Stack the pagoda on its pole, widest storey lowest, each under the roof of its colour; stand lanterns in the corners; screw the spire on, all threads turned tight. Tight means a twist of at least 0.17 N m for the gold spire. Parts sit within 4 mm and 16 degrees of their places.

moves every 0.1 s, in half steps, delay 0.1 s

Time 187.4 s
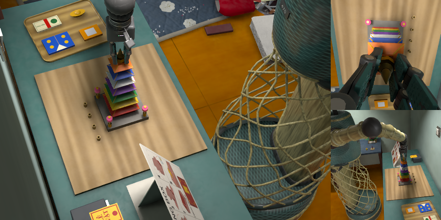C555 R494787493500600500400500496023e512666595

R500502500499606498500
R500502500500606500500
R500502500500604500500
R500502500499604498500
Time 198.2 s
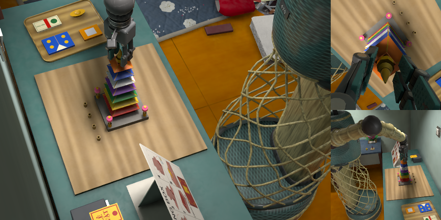C555 R493787493500600500411500545037e512665594

R502500499501398502500
R502500499500398500500
R500500500500398500500
R500500500501398502500
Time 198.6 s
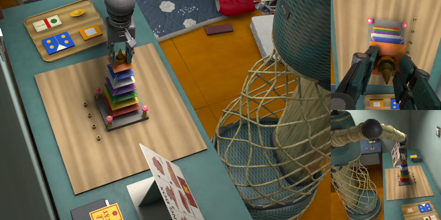C555 R494787493500600500405500470037e511669596

R501500497501396502500
R501500497503398501500
R500500500503398501500e497520511
R500498500500398500500
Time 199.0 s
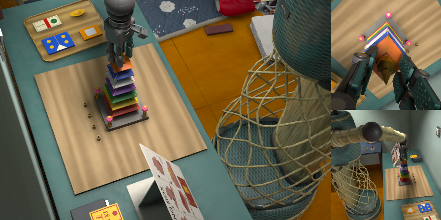C555 R494787493500600500462500407037e511674599

R500498500500398500500
R500500500500396500500
R501500497501398502500
R501500497501400502500
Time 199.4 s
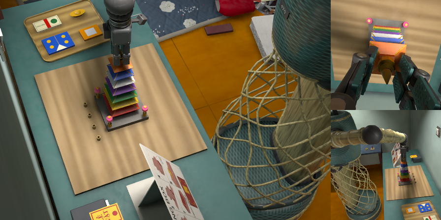C555 R493787493500600500529500404037e511676600

R500500500500410500500
R500500500500428500500
R500500500500458500500
hold
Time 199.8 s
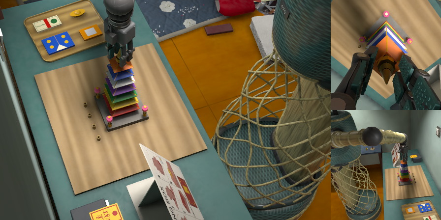C555 R493787493500600500582500443037e510678601

hold
R502500499501500502482
hold
hold
